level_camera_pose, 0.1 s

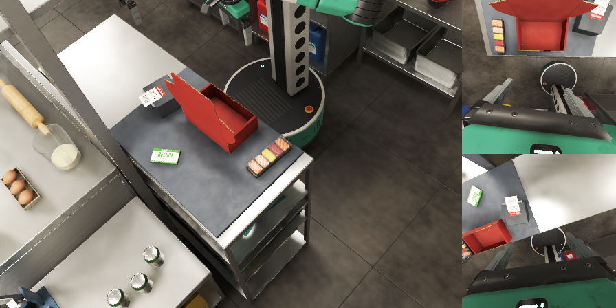R -468 917 1133, 0 100 0, -57 0 82, 110. L -109 906 980, 0 100 0, -57 0 82, 110. Base. Camera 2161, -12 85 51, 99 14 0
R383729533500600500443500582110 L473727495500600500443500582110 B500500500

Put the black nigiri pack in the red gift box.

B504524561
